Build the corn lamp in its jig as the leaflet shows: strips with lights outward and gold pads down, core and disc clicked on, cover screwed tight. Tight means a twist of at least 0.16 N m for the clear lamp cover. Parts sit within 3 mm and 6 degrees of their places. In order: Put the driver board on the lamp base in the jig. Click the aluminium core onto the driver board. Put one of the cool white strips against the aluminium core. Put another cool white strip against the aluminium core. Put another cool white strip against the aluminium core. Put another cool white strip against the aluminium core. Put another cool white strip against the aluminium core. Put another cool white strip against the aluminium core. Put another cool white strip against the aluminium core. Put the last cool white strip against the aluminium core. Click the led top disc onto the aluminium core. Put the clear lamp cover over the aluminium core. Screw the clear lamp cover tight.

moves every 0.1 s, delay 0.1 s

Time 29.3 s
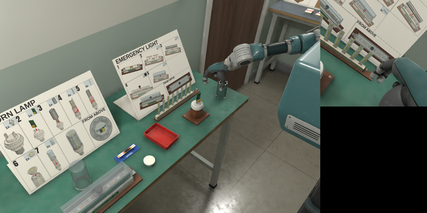C541 R563691506500600500427500569069t515505625i524588626m506588625r490540566l478539559e663624490

hold
R507501506t500503500i500499500m500497500
R515502514t500504500i500497500m500496500
R522505520
R522508519t501500500i500501500m500499500
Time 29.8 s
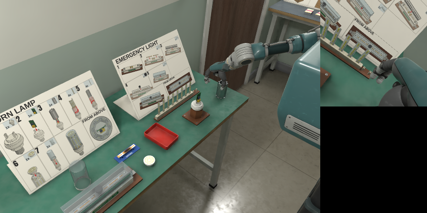C541 R567692510500600500427500569064t515507625i524587626m506585625r490540566l478539559e667621489

R515515513t501507500i500498500m500496500r500500499
R506520505t500501500i500499500m500499500r500500501e499502500
R501519500t500505500m500497500r500500499
R500514499t500498500i500499500m500502500r500500501
R500507498t500498500
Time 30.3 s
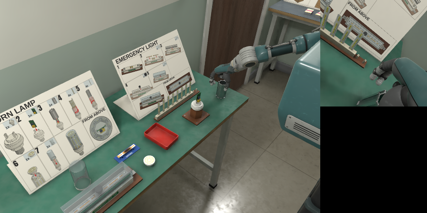C541 R573701516500600500427500569057t515511625i524585626m506583625r490540566l478539559e667621488

R500502498
hold
Rt500502500i500498500m500497500
Rt500504500i500496500m500495500
hold
Rt500504500i500496500m500495500
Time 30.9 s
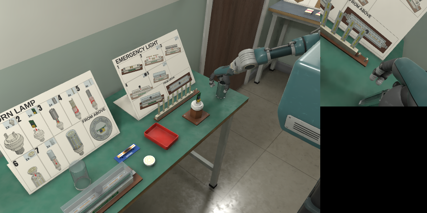C541 R573702515500600500427500569055t515512625i524582626m506581625r490540566l478539559e667622488

Rt500504500i500495500m500495500
Rt500504500i500495500m500495500
Rt500504500i500494500m500495500
Rt500504500i500494500m500495500
Rt500504500i500493500m500495500
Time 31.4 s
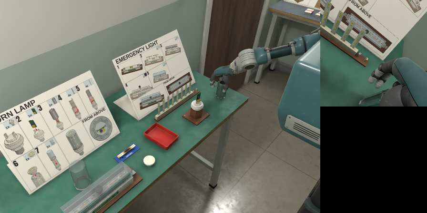C541 R573702515500600500427500569042t515517625i524575626m506574625r490540566l478539559e667622488

Rt500504500i500493500m500495500
Rt500505500i500493500m500495500
Rt500505500i500493500m500495500
Rt500505500i500493500m500495500
Rt500505500i500493500m500495500
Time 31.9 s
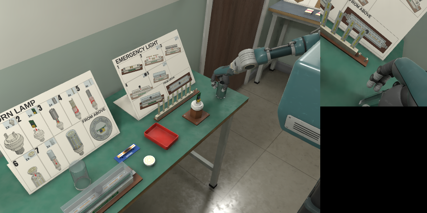C541 R573702515500600500427500569027t515524625i524564626m506566625r490540566l478539559e667622488

Rt500505500i500493500m500495500
Rt499506500i500493500m500500499
Rt499506500i500493500m500501500
Rt500506500i500493499m500502500
Rt500506499
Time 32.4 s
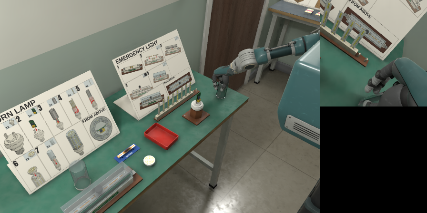C541 R573702515500600500427500569012t515531625i524554626m506564625r490540566l478539559e667622488

Rt500506500
Rt500505500
Rt500504500
Rt500505500
Rt500503499i499499500m500498500r500500499
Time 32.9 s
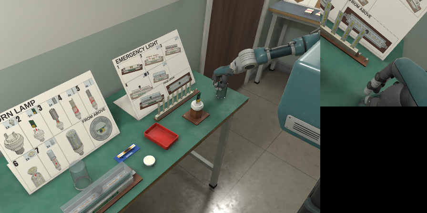C541 R573702515500600500427500569003t515539625i524550625m506564625r490540566l478539559e667622488

Rt501511496i498495498m500494498r500500498l500501499
Rt502519491i497490496m500490496r500500497l501501498
Rt503525487i496487493m499488494r500500497l501501497
Rt503516493i498490496m499494498r500500497
Rt503504499i499495498m500501501r500500497l501500498
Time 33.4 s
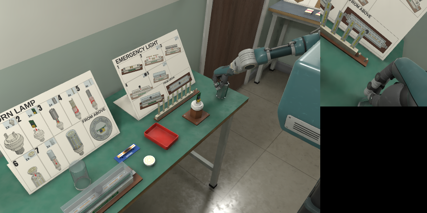C541 R573702515500600500427500569000t512548621i521550625m506557622r490540563l479540557e667622488

Rt503498501i502498500m500503502l500500498
R499499498t502496501i500501500r500500499l500500499
R497499496t501492501i501505500m500501501r500500502l500500502
R496498494t501485502i501509500m501504502l500498503
R496496494t501490502i502511502m501499501
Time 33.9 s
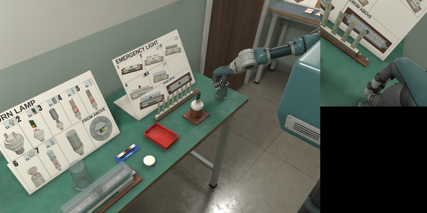C541 R572702515500600500427500569000t513542622i524552625m506560625r490540562l479540556e667622488

R497490495t501489501i500511500m500504500r500500502l500500502
R498482497500499500500t501489500i500513500m500509500r500500502l500500501
R502476500500498500500t501485500i499515499m500515500r500500502
R505474503500498500500t500483500i499517500m500518500l500500501
R511482509500496500500t500482501i499518500m500518500r500500501
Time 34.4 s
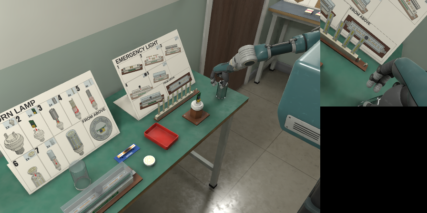C541 R571694514500600500426500567034t515522624i524572626m506571625r490540565l478538559e669618489

R515493514500495500500t500485500i500514500m500514500
R515499515500496500500
R512500512500497500500m500504500
R507500506
hold
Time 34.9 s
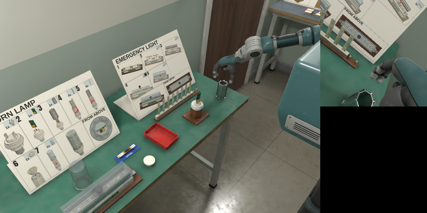C541 R578691521500600500422500562068t515505624i524588626m506588625r490540566l478539559e673613488

R500499498
hold
hold
hold
R500508498t500502500
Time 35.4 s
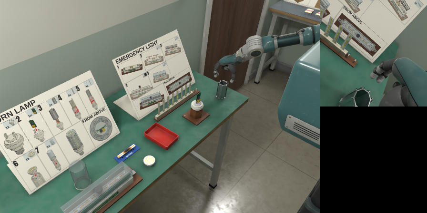C541 R578691521500600500422500562068t515505624i524588626m506589625r490540566l478539559e673613488

R499517498t500510500i499497500m500496500r500500499l501501500
R499521498500501500500t500504500i500499500m500498500r500501500
R500519499t500506500i500498500m500497500
R500516498t500498500i500498500m500498500r500500501
R500511498501500500500
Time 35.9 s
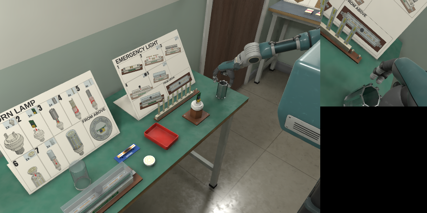C541 R578700521500600499422501563059t515511624i524586626m506586625r490541566l479539559e671618488

hold
R500501499
hold
Rt500505500i500496500m500495500
hold
Rt500505500i500496500m500495500
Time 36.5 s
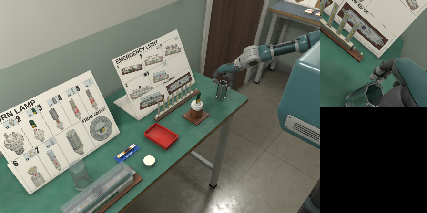C541 R578702521500600500422500563056t515511624i524583626m506582625r490540566l479539559e670619488

Rt500504500i500495500m500495500
Rt500504500i500495500m500495500
Rt500504500i500495500m500495500
Rt500504500i500495500m500495500
Rt500499500i500494500m500495500
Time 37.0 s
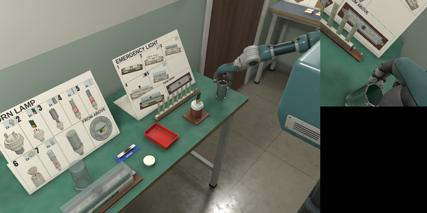C541 R578702521500600500422500563043t515517624i523576626m506575626r490540566l479539559e670619488

Ri500494500m500499500
Rt500505499i500498499m500497499
Rt501518497i499495498m500494497r500500497l500500498
Rt502529494i499490498m500488496
Rt503530492i499487497m499487495r500500497l500500497
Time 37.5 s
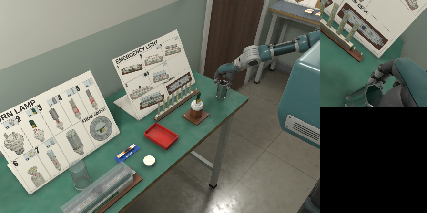C541 R578702521500600500422500563039t515518624i523573625m506573625r490540565l479540558e670619488

Rt502528493i499486497m499485496r500500497
Ri498485496m499484495r500500497l501500498
Rr500500497l501501498
Rt502528492m500485495r500500497l501501498
R500493498
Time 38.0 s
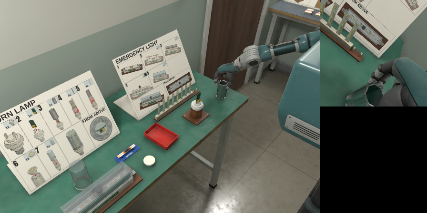C541 R578702521500600500422500563037t515519624i523572625m506572625r491540561l479540555e670619488

R499481497i499486497r500500497l500500498
R495470493
R488464486
R481461479r499501499l500501498
R475460473499501500500e491496506
